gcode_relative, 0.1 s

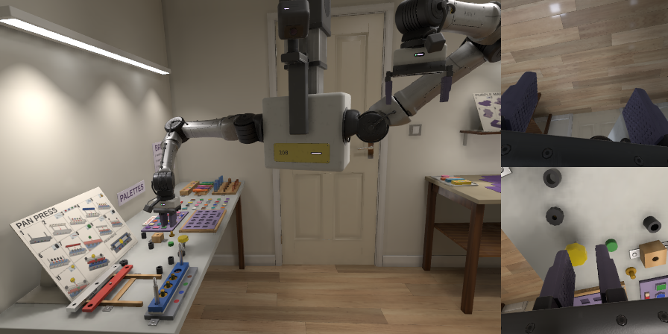R 280 -492 915, 0 0 -100, 23 -97 0, 26. L 342 336 1347, 0 0 -100, 0 -100 0, 94. Base. Camera 1069 288 1333, -88 -44 -19, -44 90 -5

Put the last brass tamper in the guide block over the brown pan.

T1 G91 G1 X-16.9 Y-15.8 Z-4.5 A0.0 B0.0 C-0.4 S26.0
